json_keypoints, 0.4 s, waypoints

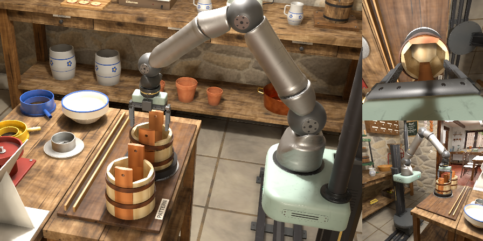R 546 -33 185, 0 0 -100, -100 -3 0, 110. Base. Camera 187 1356 1042, 15 -85 -50, -98 -20 4
{"arm": {"points": [546.7, -32.7, 305.0, 611.2, -31.0, 184.7, 481.3, -34.4, 185.2]}, "base": [0.0, 0.0, 0.000]}

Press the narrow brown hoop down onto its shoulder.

{"arm": {"points": [557.9, -33.2, 305.1, 623.0, -28.4, 185.3, 493.3, -37.2, 185.0]}, "base": [0.0, -0.1, 0.000]}
